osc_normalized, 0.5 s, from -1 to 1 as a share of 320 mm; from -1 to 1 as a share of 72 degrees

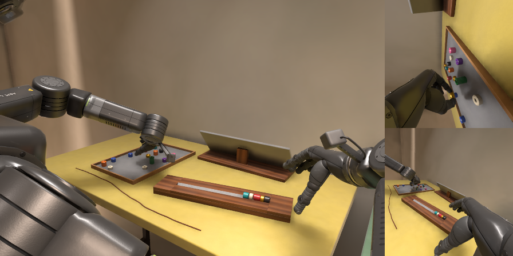R 546 -292 134, 1 58 -81, 81 47 34, 96, tips 15 -12 123, 21 106 124, 4 106 125, -13 107 122, -28 104 102. L 649 293 46, -13 77 -62, -99 -17 0, 6, tips 15 -31 124, 16 -60 126, 6 -43 72, -9 -40 64, -21 -39 58. Base. Camera -7 -450 407, 76 59 -27, 61 -79 0

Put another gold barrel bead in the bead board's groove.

[0.000, 0.000, 0.000, 0.000, 0.000, 0.000, -1.00, 0.000, 0.000, 0.000, 0.000, 0.000, 0.000, 0.000, 0.000, 0.000, 0.000, 0.000, 0.000, 0.000, 0.000, 0.000, -0.028, -0.364, 0.049, -0.339, -0.073, 0.017, 1.00, 0.000, 0.000, 0.000, 0.000, 0.000, 0.000, 0.000, 0.000, -0.004, -0.002, 0.000, -0.003, 0.000, 0.000, 0.000, 0.000, 0.000, 0.000]
